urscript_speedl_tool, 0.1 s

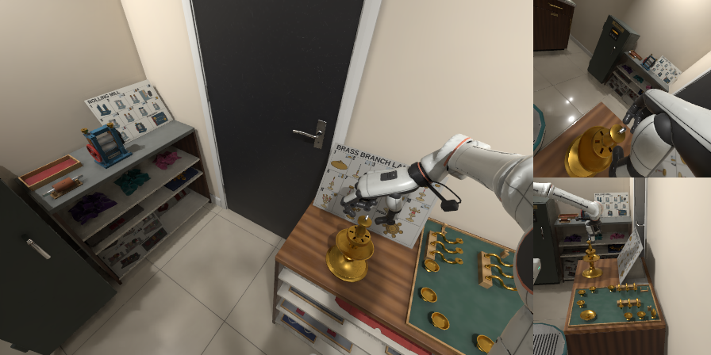R 300 565 443, -1 100 -1, -93 -1 37, 32, tips 21 29 160, 22 104 162, 9 62 105, -13 56 91, -31 57 82. Base. Camera 1591, 0 67 75, 100 0 0

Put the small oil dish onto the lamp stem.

speedl(in_tool([-0.124, -0.113, -0.046, 0.00, 0.01, 0.16]), a=5)
rq_move(177)
set_thumb([0.007, -0.044, 0.064])
set_index([0.003, 0.035, 0.058])
set_middle([0.000, 0.000, 0.000])
set_ring([0.000, 0.000, 0.000])
set_little([0.000, 0.000, 0.000])
set_base([0.000, 0.000, 0.00])
